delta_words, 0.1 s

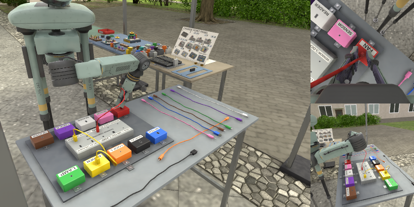R -157 543 1051, -41 91 6, 14 0 99, 22. Base. Camera 628, 2 46 89, 100 -3 0

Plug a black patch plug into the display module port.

R right 14 up 25 near 2 tipright 1 B500500500
